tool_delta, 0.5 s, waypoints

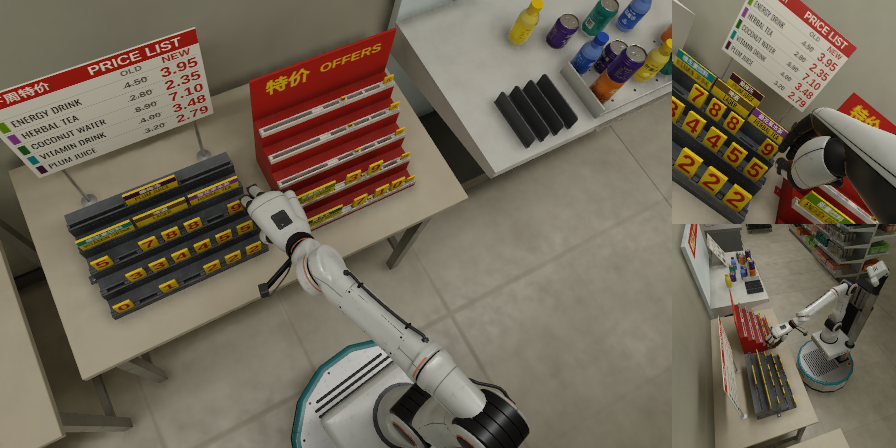R -72 1206 467, -21 92 32, -50 -39 77, 12, tips 24 69 172, 30 104 178, 6 100 178, -13 47 95, -28 47 89. Base. Camera 1353, 9 93 36, 100 -9 0

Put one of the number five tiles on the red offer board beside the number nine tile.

R581495535500501500500t501499500i500500500m500500501r499500500l501500500 B500500500
